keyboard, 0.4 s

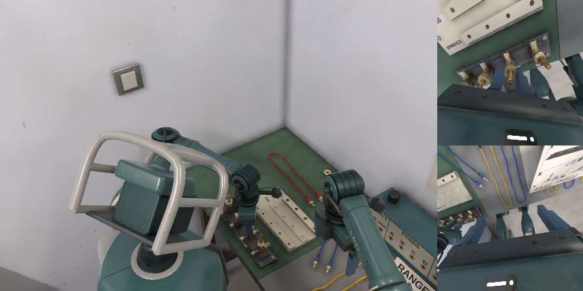R 200 829 594, 0 100 0, 39 0 -92, 110. L 11 1023 835, 1 100 1, -12 1 -99, 25. Base. Camera 1096, -5 64 77, 100 8 0

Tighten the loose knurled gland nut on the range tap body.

L> d1 w1 e12 x10
